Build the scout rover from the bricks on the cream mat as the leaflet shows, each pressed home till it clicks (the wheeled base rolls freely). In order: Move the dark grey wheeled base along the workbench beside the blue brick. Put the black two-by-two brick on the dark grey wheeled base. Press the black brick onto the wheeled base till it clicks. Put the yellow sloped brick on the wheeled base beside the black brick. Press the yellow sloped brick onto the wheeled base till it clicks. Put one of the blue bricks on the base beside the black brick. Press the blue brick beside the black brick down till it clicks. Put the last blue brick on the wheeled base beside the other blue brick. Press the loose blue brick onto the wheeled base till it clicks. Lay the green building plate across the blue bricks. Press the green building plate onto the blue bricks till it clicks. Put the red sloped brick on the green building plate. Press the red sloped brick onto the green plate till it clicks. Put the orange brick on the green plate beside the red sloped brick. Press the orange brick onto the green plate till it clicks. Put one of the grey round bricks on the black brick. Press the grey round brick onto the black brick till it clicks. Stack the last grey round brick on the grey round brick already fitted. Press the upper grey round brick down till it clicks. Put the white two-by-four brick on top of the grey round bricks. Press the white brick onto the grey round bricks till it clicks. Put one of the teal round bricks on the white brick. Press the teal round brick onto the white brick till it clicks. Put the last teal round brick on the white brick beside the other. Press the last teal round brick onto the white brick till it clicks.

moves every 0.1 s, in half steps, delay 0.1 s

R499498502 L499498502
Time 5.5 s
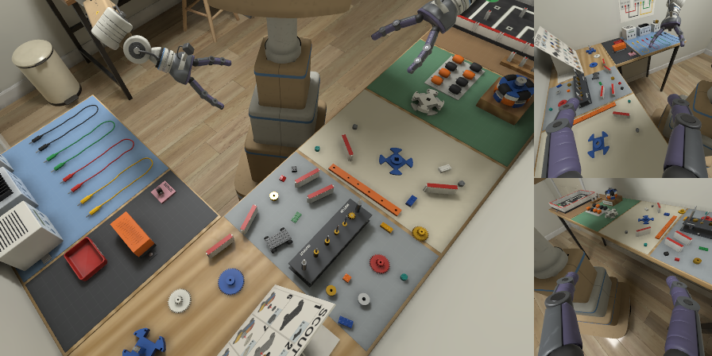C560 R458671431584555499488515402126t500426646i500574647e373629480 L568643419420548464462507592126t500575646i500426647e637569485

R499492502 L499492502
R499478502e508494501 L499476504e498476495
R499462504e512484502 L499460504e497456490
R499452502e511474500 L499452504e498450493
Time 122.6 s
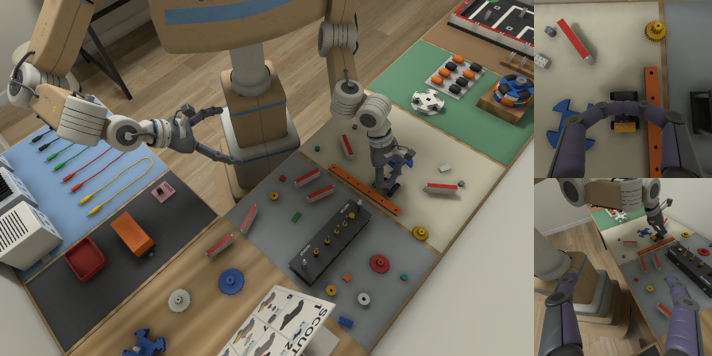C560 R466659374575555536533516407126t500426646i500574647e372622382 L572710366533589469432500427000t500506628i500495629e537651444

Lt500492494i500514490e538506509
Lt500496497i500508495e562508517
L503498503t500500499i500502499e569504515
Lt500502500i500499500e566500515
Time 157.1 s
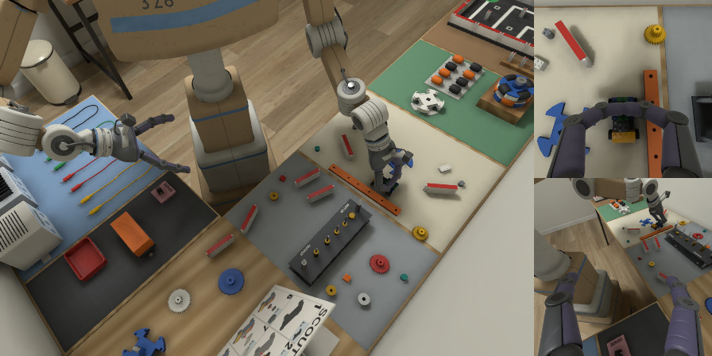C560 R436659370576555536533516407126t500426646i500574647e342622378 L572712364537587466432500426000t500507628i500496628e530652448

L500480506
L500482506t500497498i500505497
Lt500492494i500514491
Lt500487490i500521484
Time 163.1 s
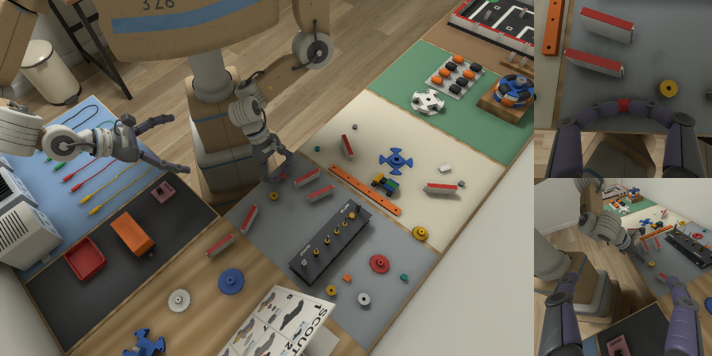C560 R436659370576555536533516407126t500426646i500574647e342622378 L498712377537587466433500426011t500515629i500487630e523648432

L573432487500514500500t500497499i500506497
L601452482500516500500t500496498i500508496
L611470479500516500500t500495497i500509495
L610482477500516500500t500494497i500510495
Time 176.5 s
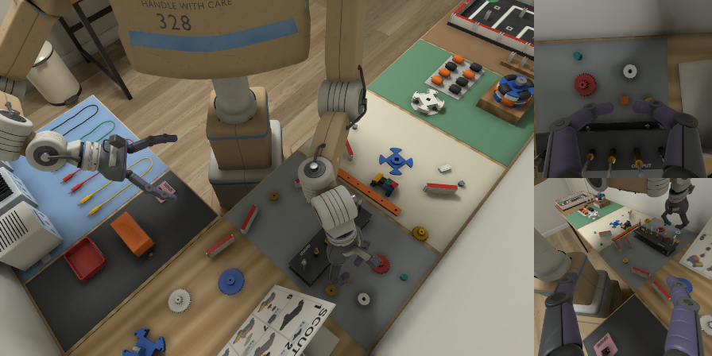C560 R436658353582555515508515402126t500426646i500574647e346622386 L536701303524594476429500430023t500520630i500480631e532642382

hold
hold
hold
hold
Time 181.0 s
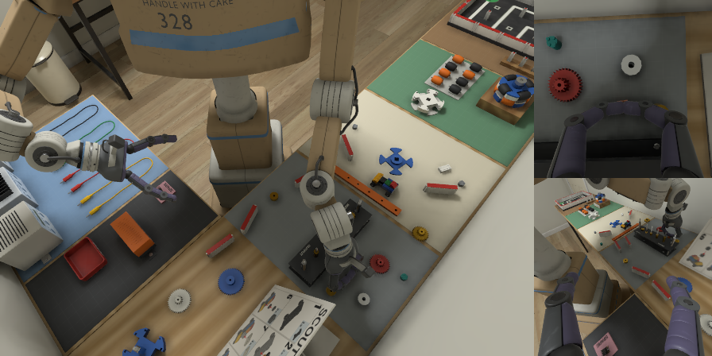C560 R435659353582555515508516402126t500426646i500574647e346622386 L536716302524594476429500430000t500507629i500496630e527639378

L523500486
L522500488
L518500490
L514500492
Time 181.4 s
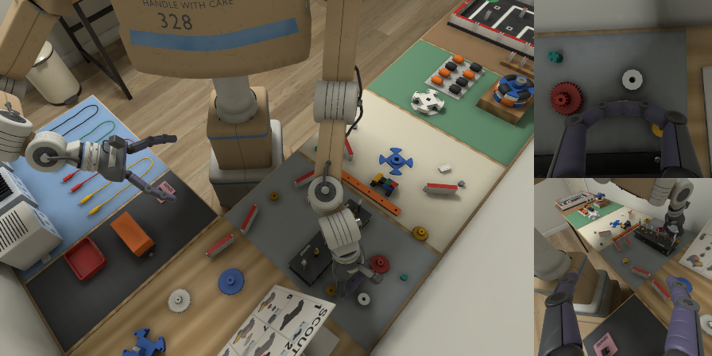C560 R435659353582555515508516402126t500426646i500574647e346622386 L540716298524594476429500430000t500507629i500496630e528636374

L509500496t500496498i500507496
Lt500499500i500502499
Lt500501500
Li500502499
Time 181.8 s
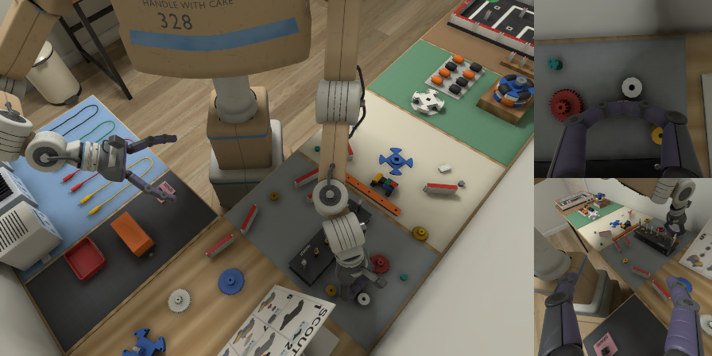C560 R435659353582555515508516402126t500426646i500574647e346622386 L540716297524594476429500430000t500508629i500495630e529635373

L504498505
L504494505t500502500i500498500
L504488505t500508501i500490501
L503480502t500511503i500486501
L502476504t500509501i500488501
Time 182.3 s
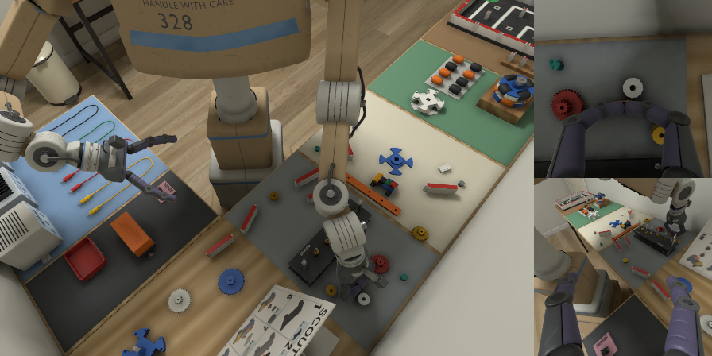C560 R435659353582555515508516402126t500426646i500574647e346622386 L541715297524594476429500430007t500513630i500490630e529636374

L502480504
L502484504t500501499
hold
hold
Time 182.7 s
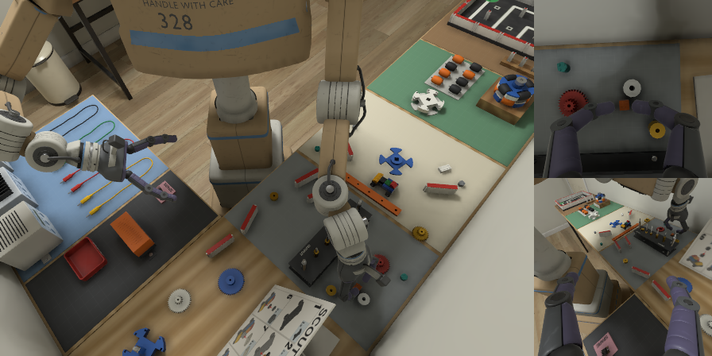C560 R435659353582555515508516402126t500426646i500574647e346622386 L541711297524594476429500430022t500520630i500481631e529637375

L501496503
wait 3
L502496504
hold
hold
L503496502
hold
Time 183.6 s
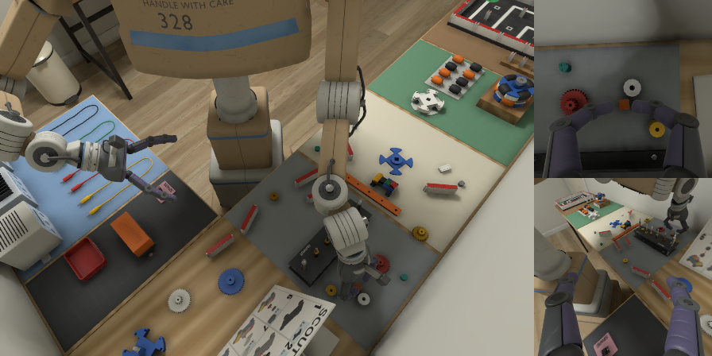C560 R435659353582555515508516402126t500426646i500574647e346622386 L541711297524594476429500430022t500520630i500481631e529637375

hold
L500498504496500495500t500502500i500498500
L499500506493498493500
L499500506489496488500t500502500
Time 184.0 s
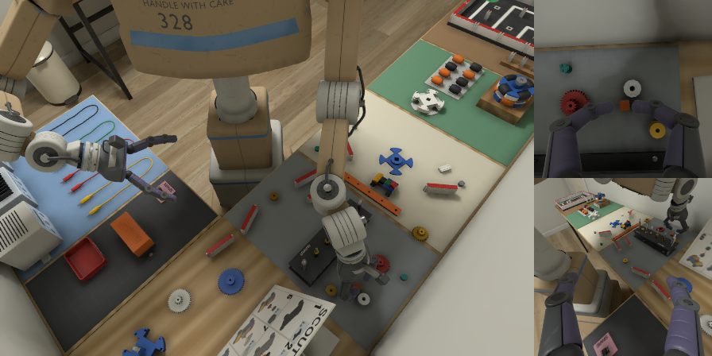C560 R435659353582555515508516402126t500426646i500574647e346622386 L541711297527593474429500429025t500521630i500480631e529638376

L499500506483496485500
L497500505485496486500
L497500505492496490500
L500498504496498495500
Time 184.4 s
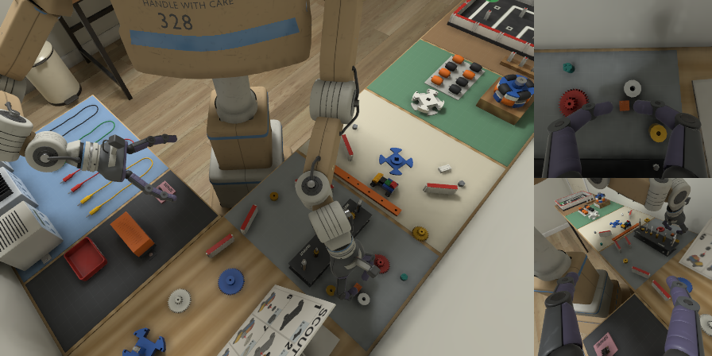C560 R435659353582555515508516402126t500426646i500574647e346622386 L540712297537587466432500427026t500522630i500479631e527640379

hold
hold
hold
L502504504
L501510503
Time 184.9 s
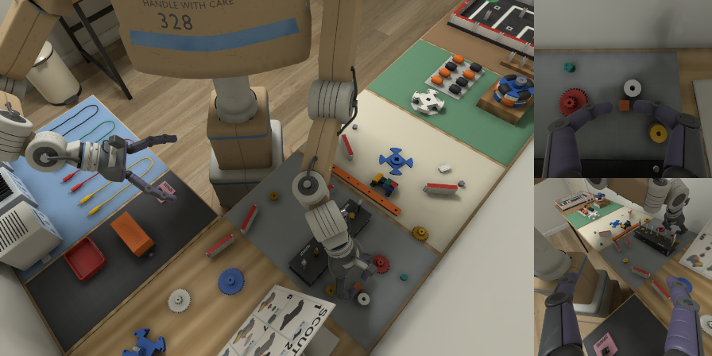C560 R435659353582555515508516402126t500426646i500574647e346622386 L540712298537586466432500427026t500522630i500479631e526640379

L501518503
L502522504
L501520503
L501512503
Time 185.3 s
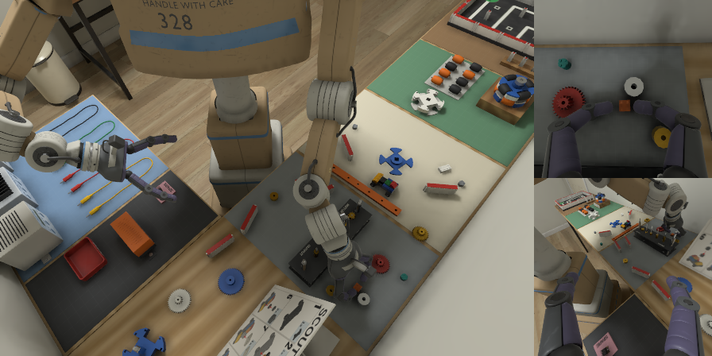C560 R435659353582555515508516402126t500426646i500574647e346622386 L540718297537586466432500427026t500522630i500479631e525638377

L501504503
L502500504
hold
hold
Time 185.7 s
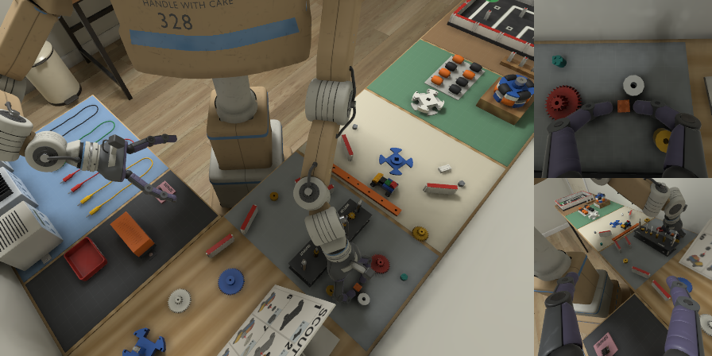C560 R435659353582555515508516402126t500426646i500574647e346622386 L540718297537586466432500427026t500522630i500479630e525637376

Lt500494500i500505500
hold
hold
Lt500497500i500505500
Li500505500
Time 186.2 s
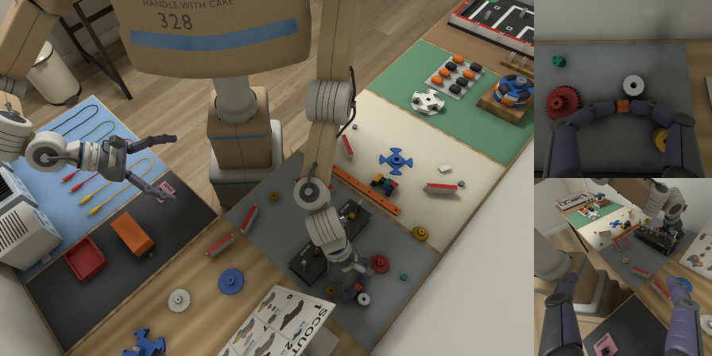C560 R435659353582555515508516402126t500426646i500574647e346622386 L540718297537586466432500427016t500516630i500483630e525637376

Lt500503500
Lt500502500i500500501
Lt500499499i500504498
Lt500494498i500509496
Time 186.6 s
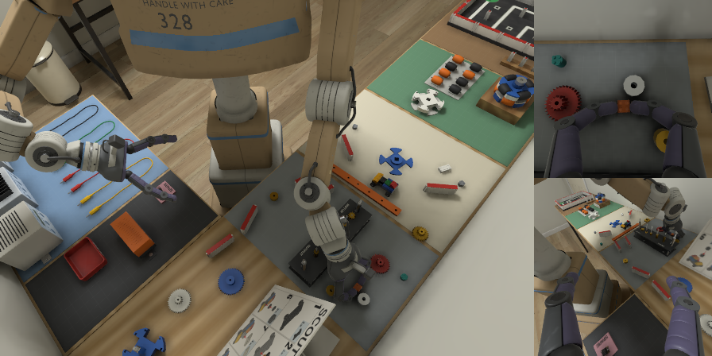C560 R435659353582555515508516402126t500426646i500574647e346622386 L540718297537586466432500427014t500516629i500486630e525637376

Lt500492497i500511494
Lt500494498i500508496
Li500509496
Lt500497499i500505498
Lt500496498i500506497
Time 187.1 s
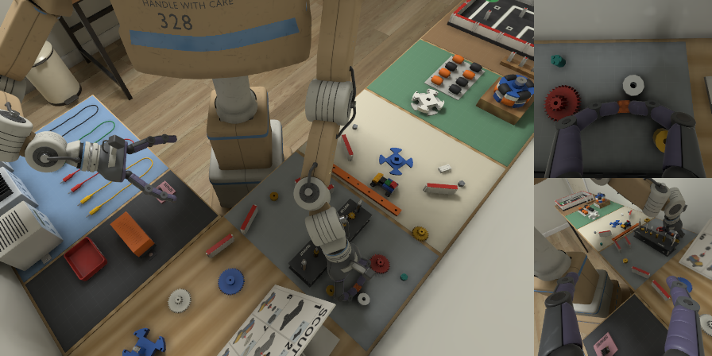C560 R435659353582555515508516402126t500426646i500574647e346622386 L540718297537586466432500427011t500515629i500487630e525637376

Lt500495498i500508496
L502488504t500494497i500510495
L502470504e512510510
L503442502500502500500t500495498i500508497e521518520
L505414503500506500500i500506498e528520520
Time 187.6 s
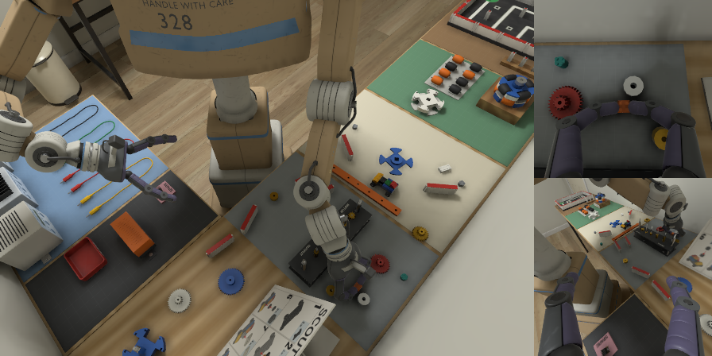C560 R435659353582555515508516402126t500426646i500574647e346622386 L540714297537587466432500427011t500515629i500488630e528640379

L503396514500510500500i500507496e540518518
L500384531498512499500t500494497i500509495e563510513
L495400556498512499500t500493497i500511494e589498504
L489426585500512500500e623480499
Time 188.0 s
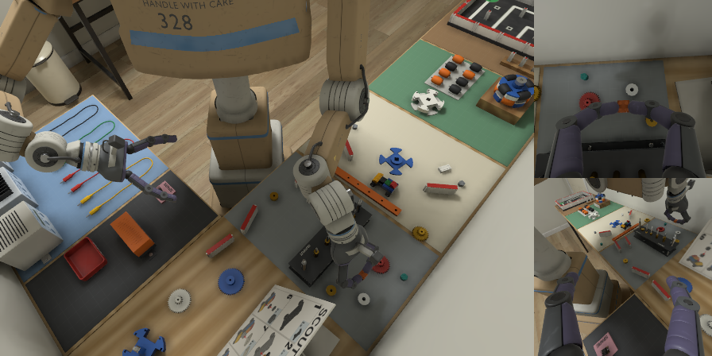C560 R435659353582555515508516402126t500426646i500574647e346622386 L540690304534586461425499433011t500515629i500487630e542643384

L486458609502512501500e638462499
L489484623503512499500e621448498
L490500628503510499500
L489510627503510499500
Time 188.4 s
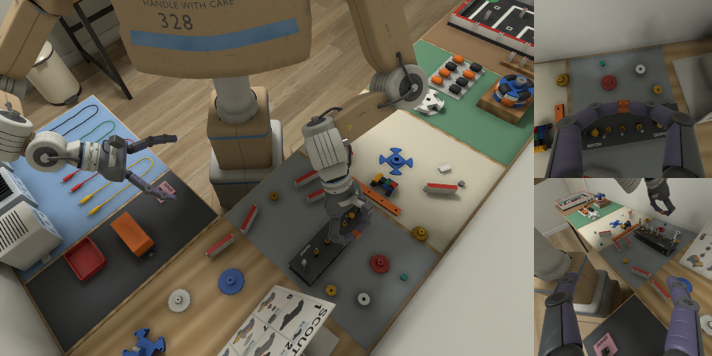C560 R435658353582555515508516402126t500426646i500574647e346622386 L537685325530586458420499440011t500514629i500487630e570632384

L490530610504510500500
L492554587503510502500
L495562556502508501500t500494497i500510495
L496550526t500497498i500506497
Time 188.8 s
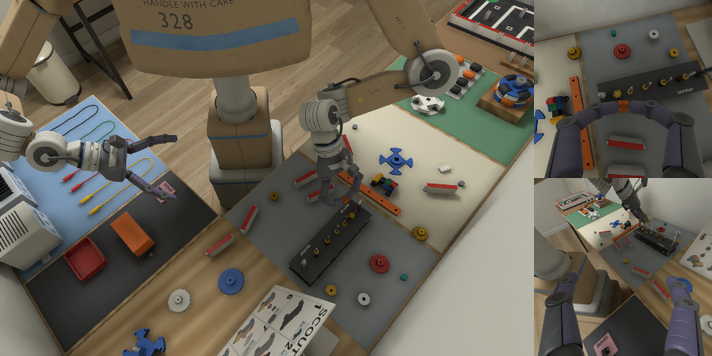C560 R435659353582555515508516402126t500426646i500574647e346622386 L535694347527586457416500446011t500514629i500487630e576631388

L497532508500502500500t500497499i500505498
hold
L501498503
hold
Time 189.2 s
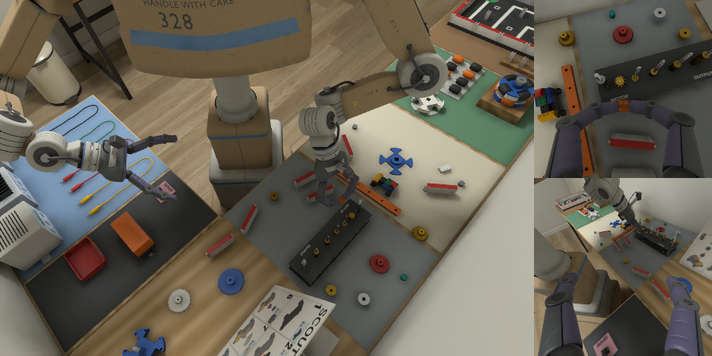C560 R435659353582555515508516402126t500426646i500574647e346622386 L534701348527586457415500448012t500515630i500487630e574634391

hold
hold
hold
L498498503
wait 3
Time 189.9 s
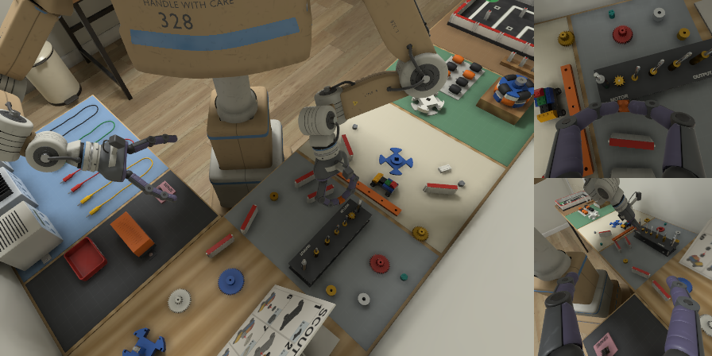C560 R435659353582555515508516402126t500426646i500574647e346622386 L534701348527586457415500448012t500515630i500487630e574634391

B497502505
B488506518
B476512535
B466516549
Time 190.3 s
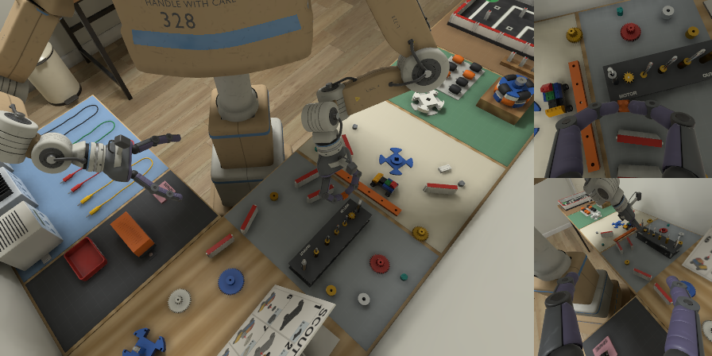C560 R441659356581555520513516402126t500426646i500574647e351622385 L541701357529586459418501443012t500515630i500487630e579634403

B460519557
B459519558
B464517552
B474513539
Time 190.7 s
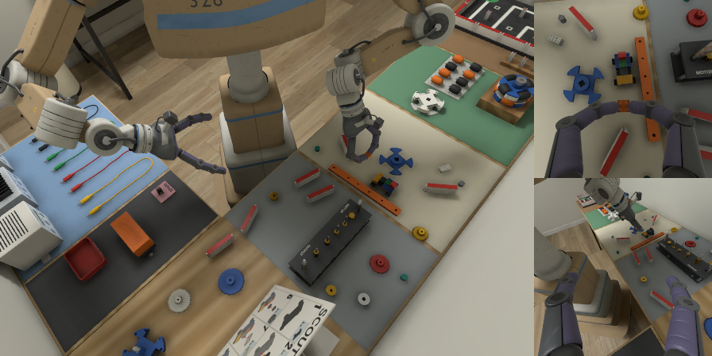C560 R464658373576555534531515406126t500426646i500574647e368622383 L561701392536586464430500429012t500515630i500487630e589634439

B486508522
hold
hold
hold
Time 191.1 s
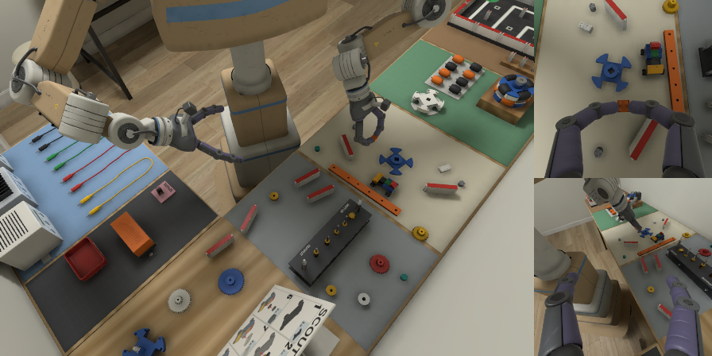C560 R466659374575555536533516407126t500426646i500574647e372622383 L563701395537586465431500427012t500515630i500487630e590635448

hold
hold
hold
hold
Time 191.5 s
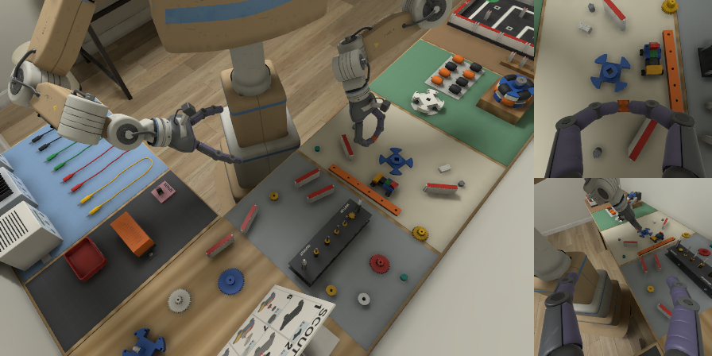C560 R466658374575555536533515407126t500426646i500574647e372622383 L563701396537586465431500427012t500515630i500487630e590634447

L499498499
L502498485
L506498465
L512500440
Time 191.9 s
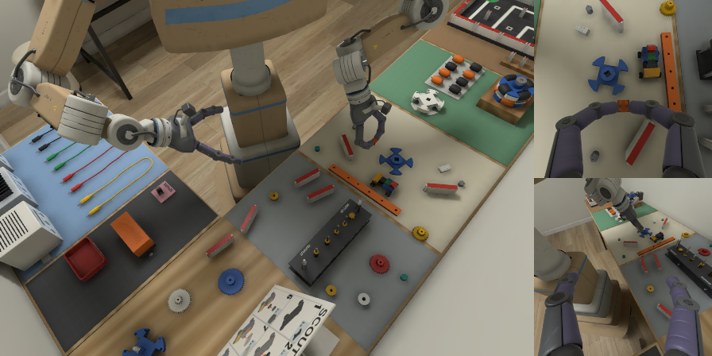C560 R466659374575555536533516407126t500426646i500574647e372622383 L564701389536586465431500427012t500515630i500487630e587638450

L520502419t500496498i500506497
L527510409t500495497i500507496
L527516409t500494497i500509496
L519522433i500510495
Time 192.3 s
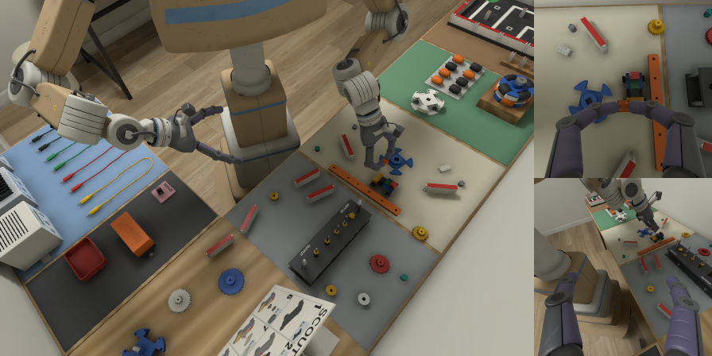C560 R466659374575555536533516407126t500426646i500574647e372622383 L569703372537587466431501427011t500515629i500487630e566650452

L510524461497502500500t500493496i500511494
L505516485
L500504497i500511494
Lt500495497i500508495
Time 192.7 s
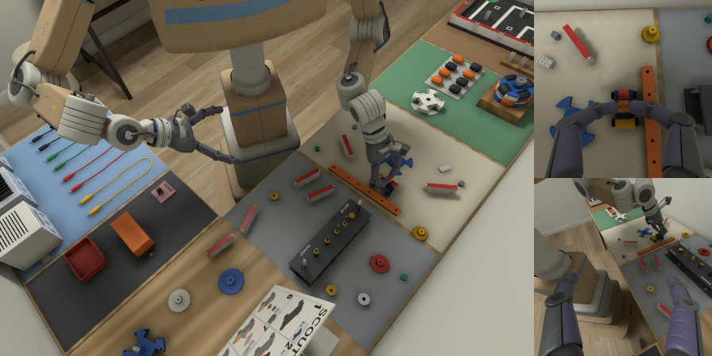C560 R466659374575555536533516407126t500426646i500574647e372622383 L570707367536587465431500428011t500514629i500487630e559651451

Lt500497499i500505498
hold
L501502501500498500500
L501508501500496500500
L500508500
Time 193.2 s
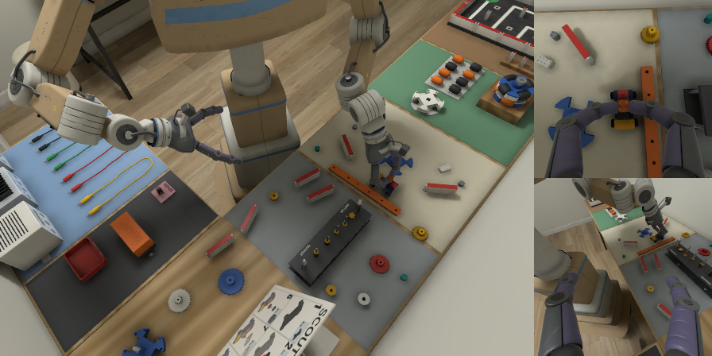C560 R466659374575555536533516407126t500426646i500574647e372622383 L570708367537587466432500427012t500515630i500487631e558651450

L499508501
L500506503
hold
hold
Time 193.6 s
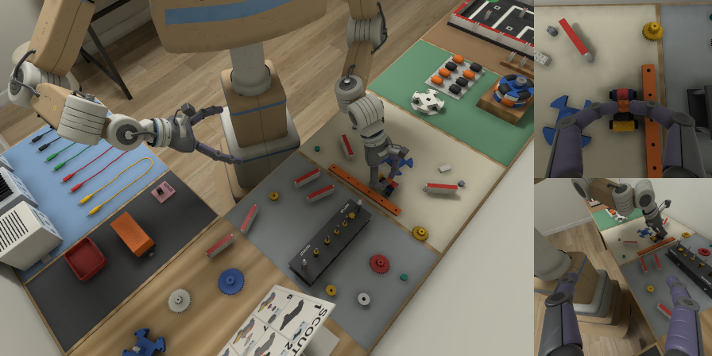C560 R466659374576555536533516407126t500426646i500574647e372622383 L570710366537587466432500426012t500515630i500487631e557651450

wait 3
L503498503
hold
hold
L501496501
hold
L501498501
hold
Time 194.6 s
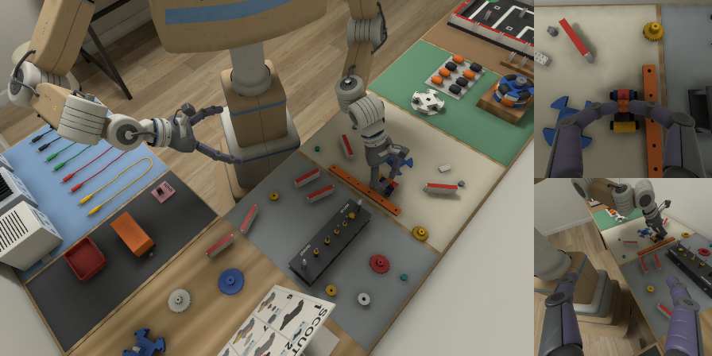C560 R466659374576555536533516407126t500426646i500574647e372622383 L570710366537586466432500427012t500515630i500487631e557651450

L501500501
L501500501
L500502503
L500502503
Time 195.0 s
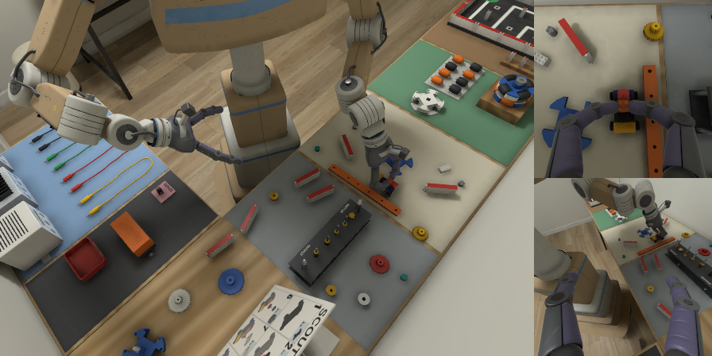C560 R466659374576555536533516407126t500426646i500574647e372622383 L570711366537586466432500427011t500515630i500487631e557652450

hold
L499500501t500496498i500507497
L497500500t500495498i500508496
L496500498t500495497i500509495
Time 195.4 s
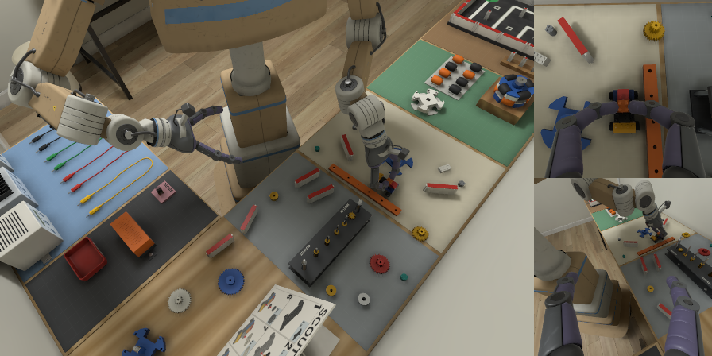C560 R466659374576555536533516407126t500426646i500574647e372622383 L570711366537586466432500427011t500514629i500487631e556651450

Lt500494497i500510494
Li500512494
Lt500493497
Li500512494
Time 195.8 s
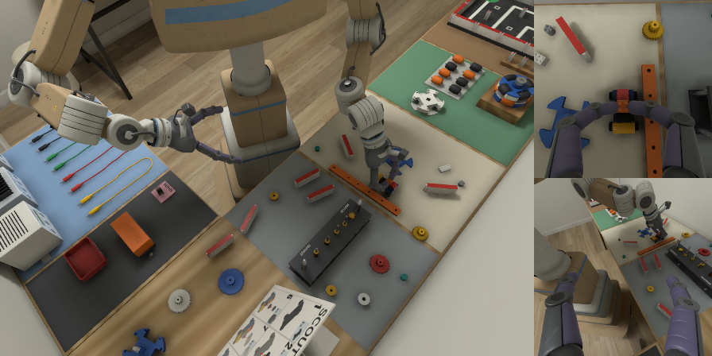C560 R466659374575555536533516407126t500426646i500574647e372622383 L570711366537586466432500427011t500514629i500487630e556651450

Lt500495498i500509496
L500496503t500499499i500504499
Lt500501500i500499500
Lt500503500i500497500
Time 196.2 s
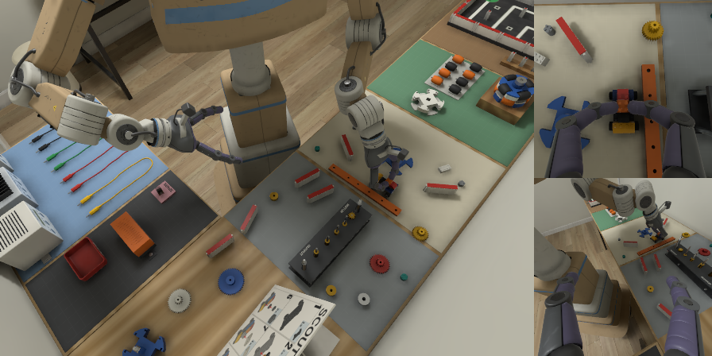C560 R466659374576555536533516407126t500426646i500574647e372622383 L570711366537586466432500427013t500515630i500486631e556651450

L501494501t500503500i500497500
L501482501
L500472503i500498500
L501478504
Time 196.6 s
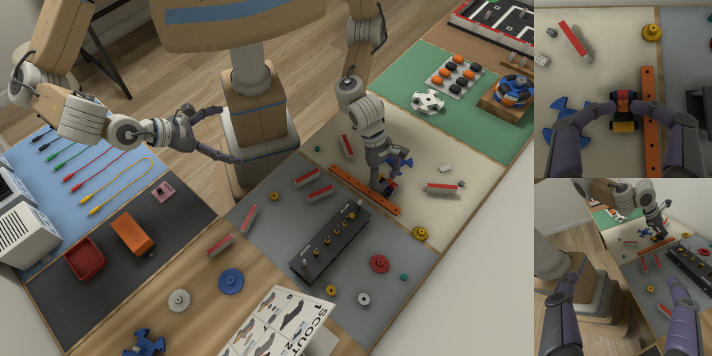C560 R466659374576555536533516407126t500426646i500574647e372622383 L570708366537586466432500427018t500518629i500483631e558651449

hold
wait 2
L501498501t500495501i500505500
L503498500
Lt500495500i500505500
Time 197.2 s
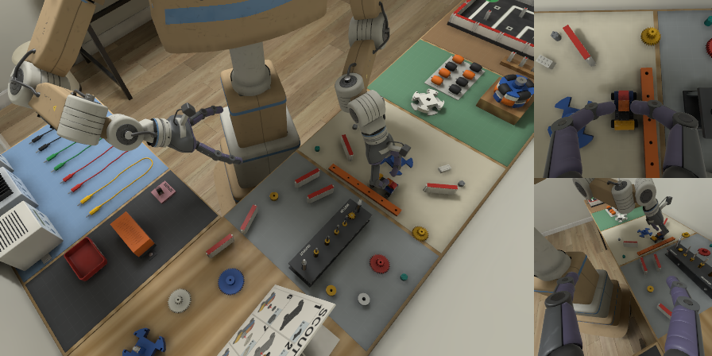C560 R466659374576555536533516407126t500426646i500574647e372622383 L570707366537586466432500427015t500516630i500484631e558651449

L501498501t500496500i500505500
Li500505500
Lt500497500i500505500
L500502503t500496500i500505500
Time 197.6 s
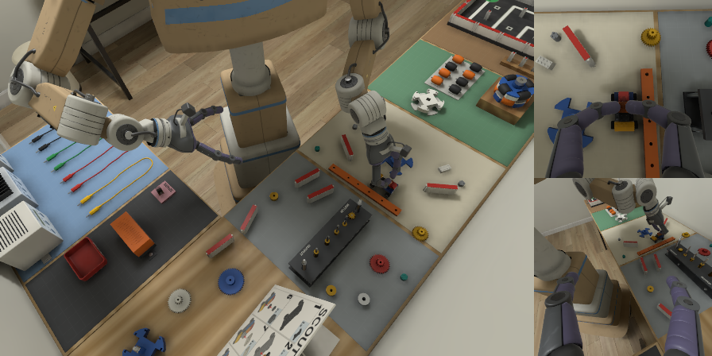C560 R466659374576555536533516407126t500426646i500574647e372622383 L570707366537586466432500427004t500511630i500490631e558651449

L500508503t500496500i500505500
L500510503t500496500
L500510503t500499499i500503498
L501516504t500495496i500511494
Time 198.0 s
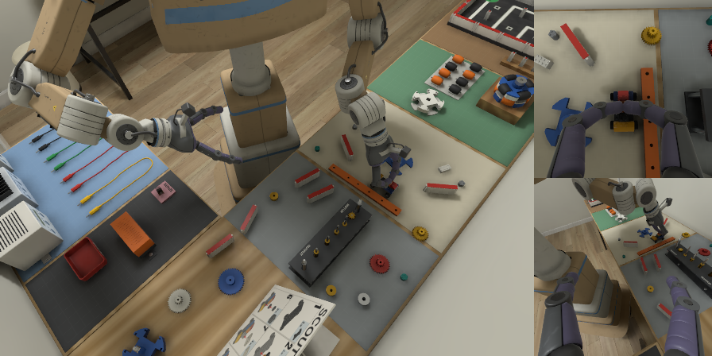C560 R466658374576555536533515407126t500426646i500574647e372622383 L570708366537586466432500427000t500507630i500493631e557651449

L501520504t500490493i500517489
L501524504t500489493i500519488
L503526506
L501526507
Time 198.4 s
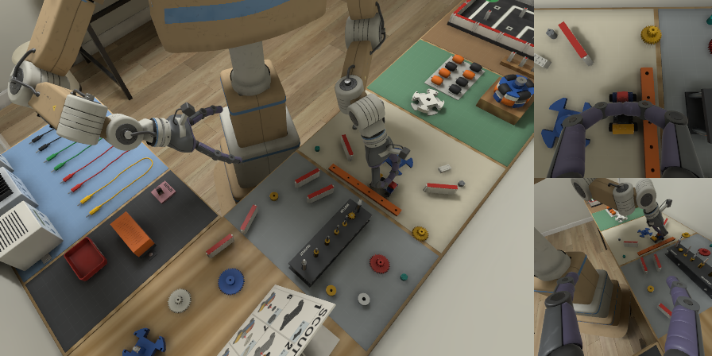C560 R466658375576555536533515407126t500426646i500574647e372622383 L570709365537586465432499426000t500506626i500495627e556651449

L501524507
L503514506t500490496
L503502506t500500504i500501504
L504490504t500499504i500501504
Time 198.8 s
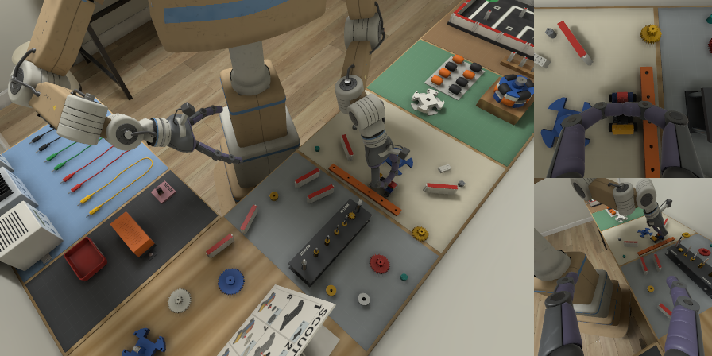C560 R466659374576555536533516407126t500426646i500574647e372622383 L570709365537587466432500427000t500506628i500495628e556651449

L503480506t500501501i500500501
L500482506t500494496i500510494
Lt500488492i500518487e509496497
Lt500487491i500520486
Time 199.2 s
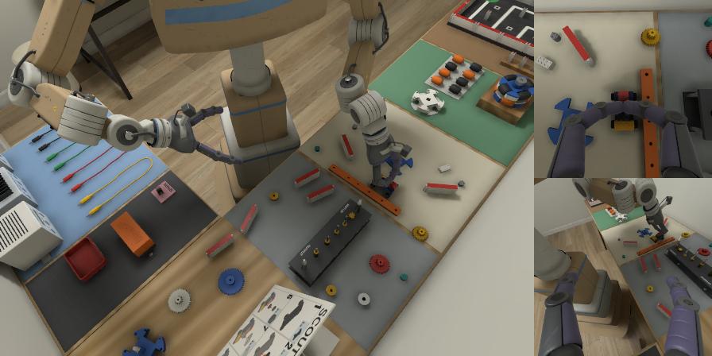C560 R466659374575555536533516407126t500426646i500574647e372622383 L570707366537587466432500427000t500506629i500495630e559651449

Lt500488492
hold
hold
L500488508t500493494i500514490
L498476515500504500500t500504498i500499497
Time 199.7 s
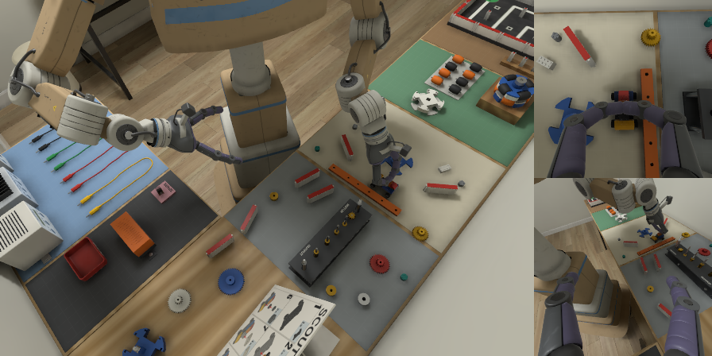C560 R466659374576555536533516407126t500426646i500574647e372622383 L570706366537587466432500427000t500506629i500495630e560651450

L493474537500518500500t500515501i500485501
L485480560501534501500t500517503i500481502
L480488579503548503500t500513503
L480492587501556501500t500506501i500492501
